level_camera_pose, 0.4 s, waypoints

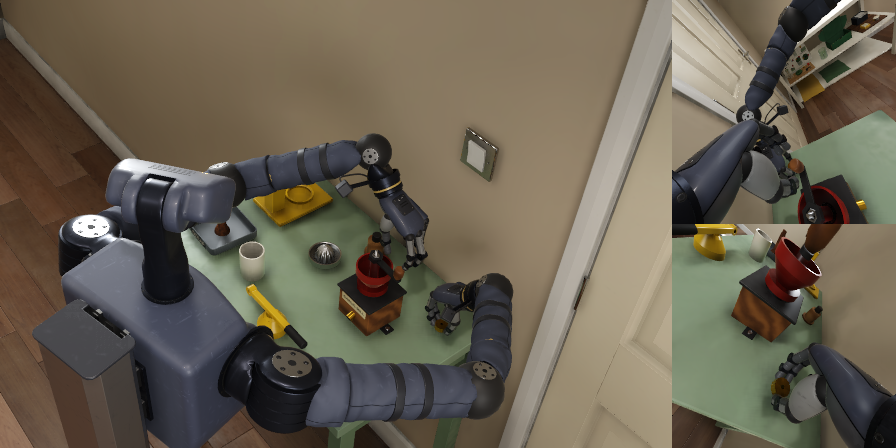R 307 1416 1204, 1 100 0, -57 0 82, 21, tips 15 28 124, 24 63 125, 6 64 125, -10 43 56, -22 42 51. L 191 1212 1207, 0 100 -4, -72 3 70, 40, tips 14 -19 124, 23 -74 125, 6 -74 125, -10 -41 66, -21 -40 59. Base. Camera 1449, 4 68 73, 100 -5 0
R577854551501600500443500582021t500500500i500500500m500500500r500500500l500500500 L548803552500600496428503570040t500500500i500500500m500500500r500500500l500500500 B500500500

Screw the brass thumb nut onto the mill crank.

R567823555500600500416500554006t503525491i498488496m500488495 L524800571500600497405501532040
